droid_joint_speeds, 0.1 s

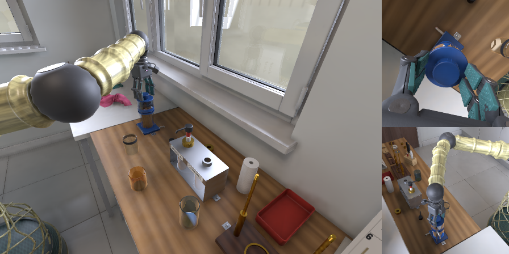R joints 110 48 75 88 103 91 124, 822 -317 199, 1 -1 -100, -100 -9 0, 66. Torso joints 525. Camera 298 -979 572, 67 48 -56, 61 -79 4

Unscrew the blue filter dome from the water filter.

[0.00, 0.00, 0.00, 0.01, -0.03, 0.00, 1.20, 0.41, -0.003]
